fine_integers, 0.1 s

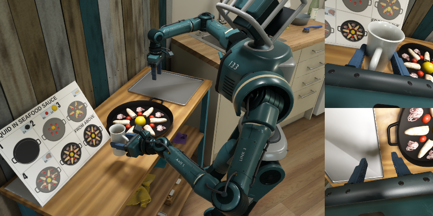R 417 -353 156, -1 0 -100, 33 94 0, 57. L 540 135 126, 85 -47 -25, -48 -88 1, 56. Base. Camera 334 1002 871, 3 -83 -56, -100 -4 -1
41720,-35300,15577,-5318,-30871,2,5731,53956,13501,12629,21956,-5522,17000,5583,0,0,0

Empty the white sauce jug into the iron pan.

41697,-35310,15581,-5319,-30872,-5,5731,52161,9782,12737,20803,-7266,15947,4595,-10,-2,0
